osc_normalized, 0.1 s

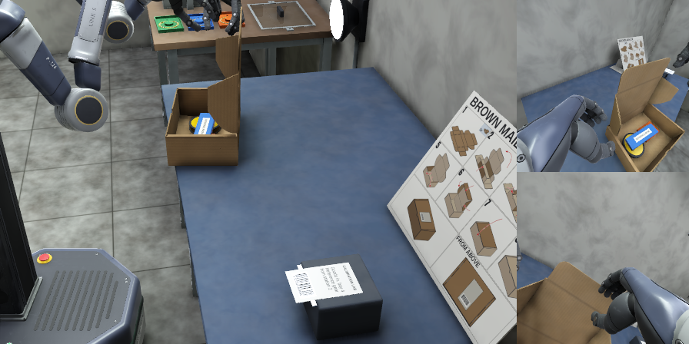R 505 -20 1139, 54 0 -84, 84 0 54, 36, tips 15 21 124, 21 72 125, 4 72 125, -12 74 122, -27 76 110. L 522 182 1046, -19 -60 -77, -97 25 5, 41, tips 15 -19 124, 21 -74 125, 4 -76 125, -12 -76 122, -27 -77 109. Base. Camera 618 -1388 1638, 0 83 -55, 100 0 0

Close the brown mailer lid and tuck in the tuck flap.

[0.125, 0.008, 0.040, -0.002, -0.020, -0.001, 0.23, 0.000, 0.000, 0.000, 0.000, 0.000, 0.000, 0.000, 0.000, 0.000, 0.000, 0.000, 0.000, 0.000, 0.000, 0.000, 0.025, -0.018, -0.003, -0.105, 0.026, -0.038, 0.21, -0.002, 0.036, 0.005, 0.002, -0.021, 0.002, 0.000, -0.007, 0.002, 0.000, 0.000, 0.000, 0.000, 0.000, 0.000, 0.000, 0.000, 0.000]
